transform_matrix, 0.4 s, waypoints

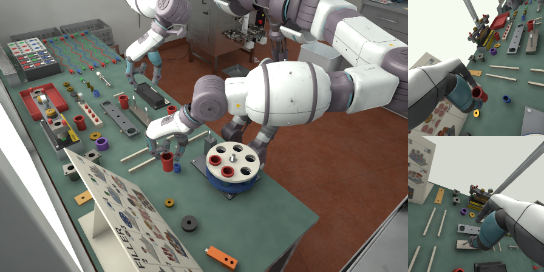R 660 -1 227, 0 0 -100, 94 -34 0, 27, tips 21 25 153, 22 92 155, 9 54 93. L 749 266 139, 1 0 -100, -75 66 -1, 18, tips 21 -31 153, 23 -84 155, 9 -54 83. Base. Camera 1019 753 710, -48 -57 -67, -78 62 3
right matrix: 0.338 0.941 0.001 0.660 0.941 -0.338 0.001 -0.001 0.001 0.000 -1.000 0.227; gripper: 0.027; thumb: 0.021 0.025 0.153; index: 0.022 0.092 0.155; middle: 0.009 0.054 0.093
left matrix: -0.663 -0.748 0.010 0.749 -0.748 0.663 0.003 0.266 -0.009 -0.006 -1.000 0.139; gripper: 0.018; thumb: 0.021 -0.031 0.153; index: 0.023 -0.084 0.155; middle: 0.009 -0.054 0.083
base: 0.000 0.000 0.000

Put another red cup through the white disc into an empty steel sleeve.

right matrix: 0.338 0.941 0.000 0.659 0.941 -0.338 -0.001 -0.001 -0.001 0.000 -1.000 0.226; gripper: 0.028; thumb: 0.022 0.025 0.153
left matrix: -0.814 -0.581 0.004 0.658 -0.581 0.814 -0.001 0.290 -0.003 -0.003 -1.000 0.167; gripper: 0.003; thumb: 0.023 -0.046 0.149; index: 0.025 -0.069 0.151; middle: 0.009 -0.055 0.080
